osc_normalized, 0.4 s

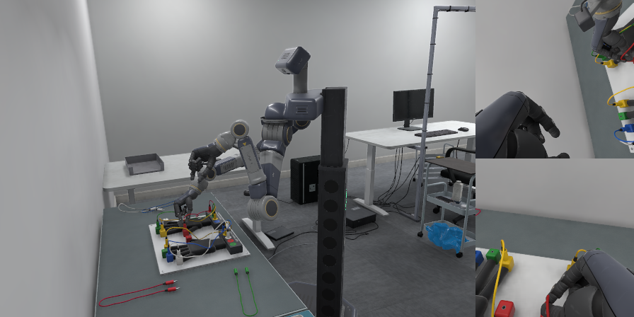R 456 338 838, -26 45 -85, 86 50 1, 0, tips 17 38 124, 16 53 126, 6 44 68, -9 40 60, -21 40 54. L 320 447 1075, 20 62 -76, -95 31 0, 11, tips 15 -28 125, 15 -65 125, 6 -44 74, -10 -41 66, -21 -39 60. Base. Camera -264 1507 1451, 36 -90 -25, -93 -36 -4

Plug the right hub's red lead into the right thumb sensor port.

[0.003, -0.002, -0.004, 0.000, 0.000, 0.000, 1.00, -0.012, -0.096, 0.042, -0.020, 0.092, 0.048, 0.000, 0.000, 0.004, -0.006, 0.013, 0.012, -0.002, 0.002, 0.008, 0.000, 0.000, 0.000, 0.000, 0.000, 0.000, 0.76, 0.000, 0.000, 0.000, 0.000, 0.000, 0.000, 0.000, 0.000, 0.000, 0.000, 0.000, 0.000, 0.000, 0.000, 0.000, 0.000, 0.000, 0.000]
